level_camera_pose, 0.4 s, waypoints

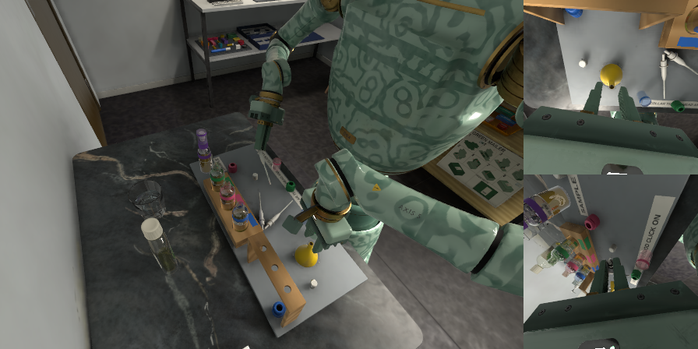R 25 513 583, -17 77 -61, 66 55 51, 11. L 144 511 277, -1 100 0, -32 0 95, 30. Base. Camera 607, 4 74 67, 100 -6 0
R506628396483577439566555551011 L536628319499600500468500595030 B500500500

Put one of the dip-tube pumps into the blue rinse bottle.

R505624390476579444542561568008 L538609316500600500467500595030
